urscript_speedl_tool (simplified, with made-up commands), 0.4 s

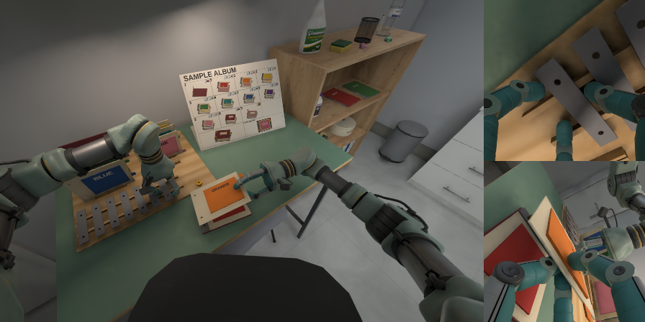R -10 483 339, -92 12 -37, -37 -54 76, 0, tips 0 -7 145, 9 6 146, -6 2 145. L -252 536 377, 0 100 0, -89 0 -46, 45, tips 0 31 147, 26 -15 147, -26 -15 147. Base. Camera 560, 0 73 69, 100 0 0

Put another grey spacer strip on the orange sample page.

right: speedl(in_tool([-0.015, -0.010, 0.003, 0.00, 0.00, 0.00]), a=5)
right: rq_move(222)
right: set_thumb([0.000, 0.000, 0.000])
right: set_index([0.000, 0.000, 0.000])
right: set_middle([0.000, 0.000, 0.000])
left: speedl(in_tool([0.000, 0.000, 0.000, 0.00, 0.00, 0.00]), a=5)
left: rq_move(174)
left: set_thumb([0.000, 0.000, 0.000])
left: set_index([0.000, 0.000, 0.000])
left: set_middle([0.000, 0.000, 0.000])
set_base([0.000, 0.000, 0.000])
